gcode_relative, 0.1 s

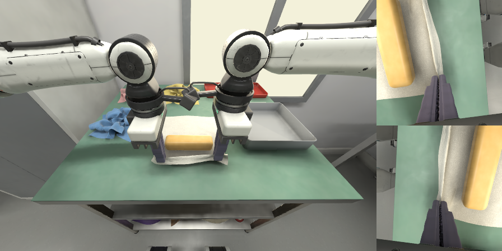R 361 -86 46, -5 0 -100, 100 -1 -5, 2. L 358 79 40, -3 0 -100, -100 1 3, 2. Base. Head 0 43. Camera 153 0 356, 73 0 -68, 0 -100 0

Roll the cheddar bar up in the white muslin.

T1 G91 G1 X5.8 Y-0.2 Z4.9 A0.0 B1.7 C0.0 S3.0
T2 G91 G1 X4.4 Y-0.4 Z5.2 A-0.1 B1.1 C0.0 S2.9
